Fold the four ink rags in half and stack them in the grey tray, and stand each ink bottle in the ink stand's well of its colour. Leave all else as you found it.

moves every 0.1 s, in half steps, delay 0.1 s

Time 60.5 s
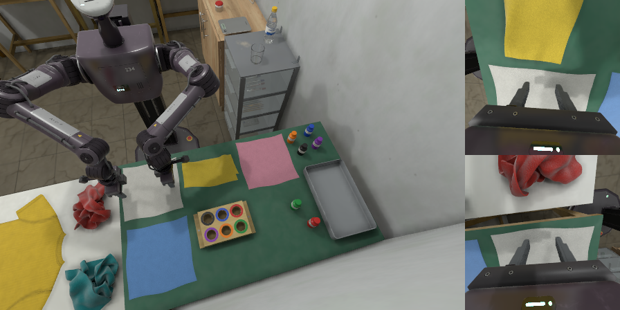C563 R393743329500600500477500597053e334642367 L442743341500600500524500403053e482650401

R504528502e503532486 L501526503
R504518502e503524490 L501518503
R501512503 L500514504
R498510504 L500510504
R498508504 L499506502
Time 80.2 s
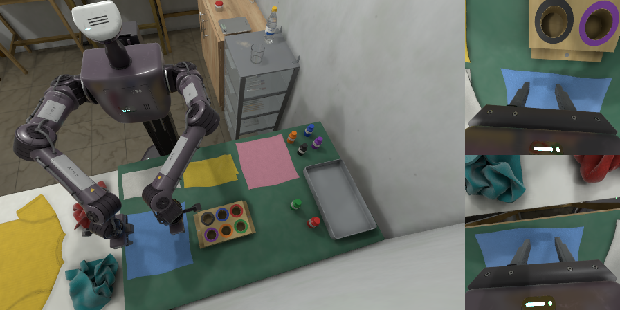C563 R408744280500600500477500597050e362653338 L457743292500600500523500403052e480653362

R505492478 L505494478
L500496491
R500498500
hold
hold
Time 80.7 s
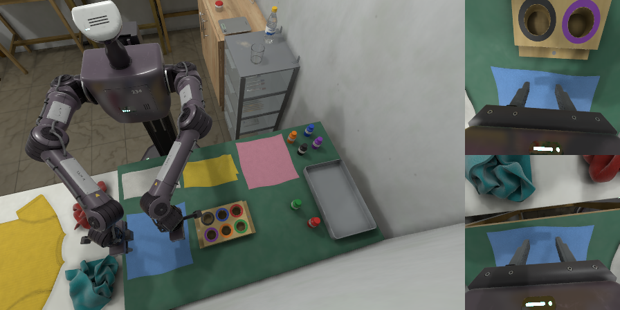C563 R409743276500600500476500597053e366655338 L457743288500600500523500403052e476654360

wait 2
R496508503 L502508501
R496516498 L504516497
R497520496 L505520496
R498520499 L505522496
R497518501 L503518499
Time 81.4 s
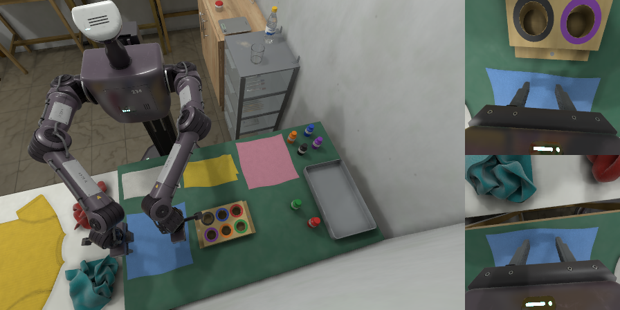C563 R409746275500600500477500597053e367658338 L458746287500600500523500403052e474658359

R498512504 L500512504
R497508505 L499508506
R497506505 L500506504
R498504504
R498504504500500500497
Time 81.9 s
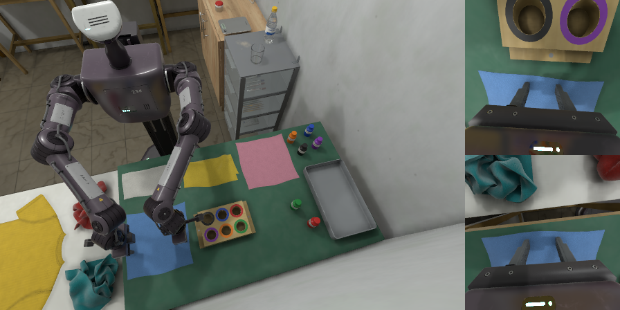C563 R409749275500600500476500597053e367659337 L459749286500600500523500403052e474659359

hold
hold
R498502504500500500504 L500504504500498500493
R498502504500500500505
hold
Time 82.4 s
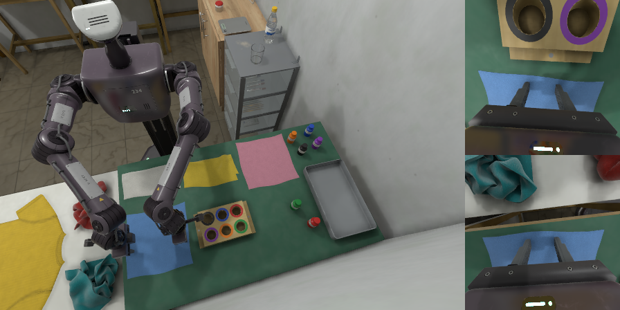C563 R409749275500600500476500597046e368659338 L459749286500600500524500403052e474659359

hold
R498502504500500500504 L498504504500500500494
hold
R498502504500500500504 L498504504500502500493
hold
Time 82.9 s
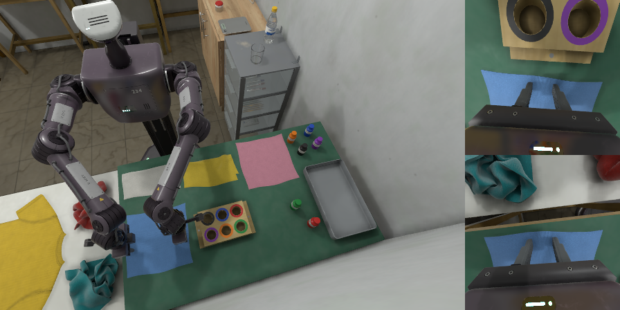C563 R409749275500600500476500597035e368659338 L459749286500600500524500403035e474659359

R498502504500500500490 L500504504500500500500
R498502504500500500493 L500504504500500500494
hold
R498502504500500500497 L501504503500500500493
hold
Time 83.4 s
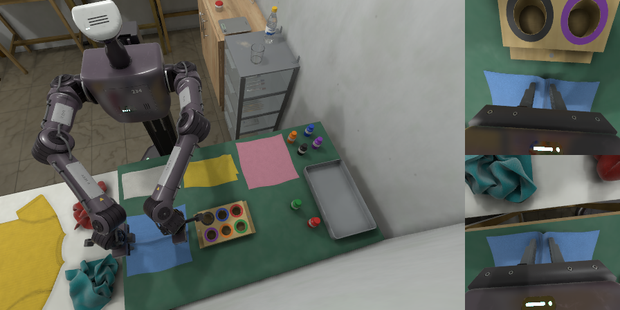C563 R409749275500600500476500597025e368659338 L459749287500600500523500403023e474659359

L500502504
hold
hold
hold
R498502504500500500493 L498502504500500500493
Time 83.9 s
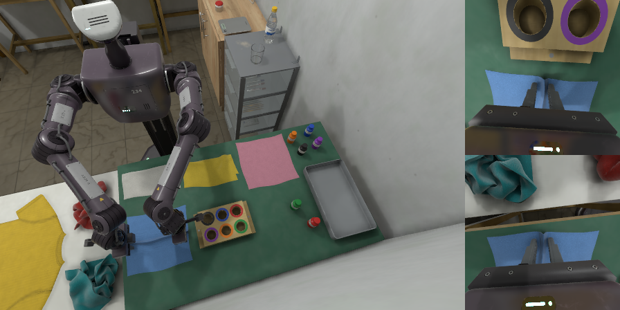C563 R409749275500600500476500597022e368659338 L459749287500600500523500403022e474659359

hold
R498500504
hold
R498500504500500500492 L500500504500500500492
R498500504500500500492 L500500504500500500492
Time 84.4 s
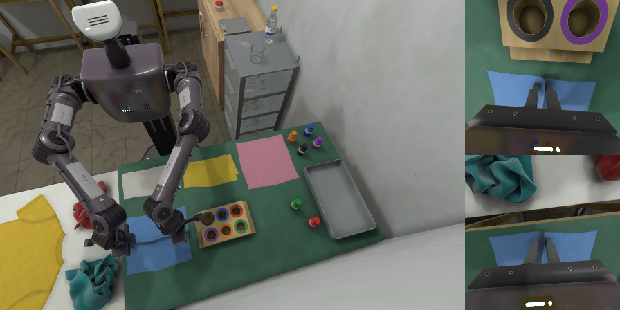C563 R409749275500600500476500597005e368659338 L459749286500600500523500403005e474659359

R498500504500500500495 L500500504500500500495
hold
hold
hold
hold
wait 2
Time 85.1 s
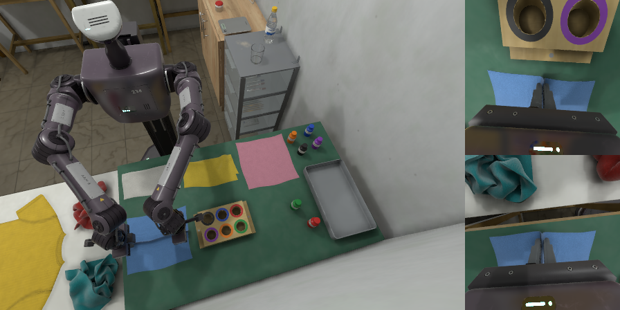C563 R409749275500600500476500597002e368659338 L459749286500600500523500403002e474659359

hold
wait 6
R498490504498500499500 L500492504
R498480504496500498500 L500482504497500501500
R497470505495500497500 L499468506494500499500
R498462508492500498500 L498462508492500498500
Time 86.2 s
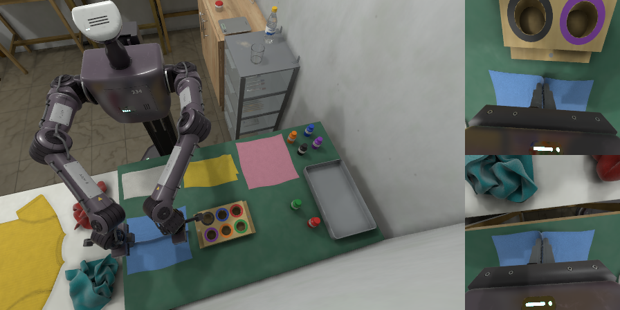C563 R409747275500600498476502597002e364656338 L458747286500600499523499403002e477656360

R497460510492500498500 L498458508492500498500
R497460510492500498500 L500460509492500498500
R496460507494500499500 L499460506492500498500
R496460507494502499500 L499460506492500498500
R498460508492500498500 L500460509492500498500
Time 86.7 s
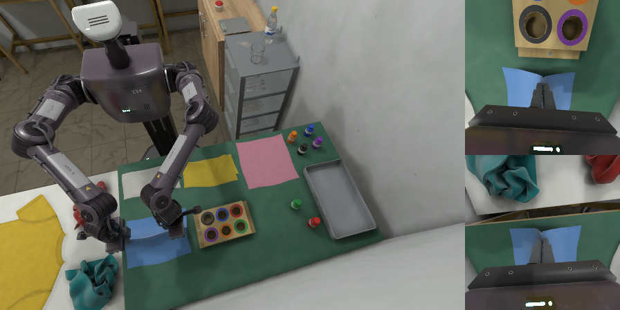C563 R408736276502600491476509597002e357648339 L458736288502600491523491403002e483649364

R498460508492500498500 L499460511492500498500
R497460510492500498500 L498460508492500498500e502474513
R497458510492500498500 L498460508494500499500e499476511
R496460507492500498500 L498460508494500499500
R498462508494500499500 L498462508493500496500
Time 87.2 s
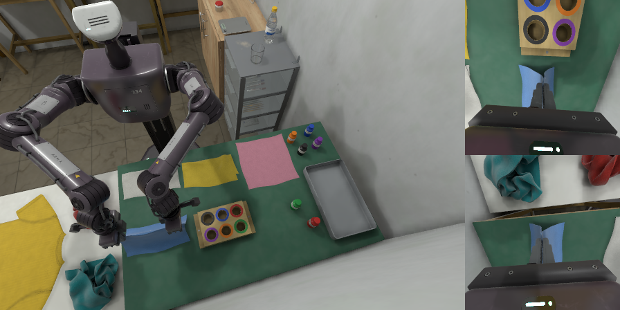C563 R408725278504599484477517596002e351641342 L458725289503599484523483404002e486642369

R499468506494500499500 L499468506495500497500
R499478506 L499476506496500500500
R498488504498500499500
R498496504 L500498504498500499500
R497506505 L499506506
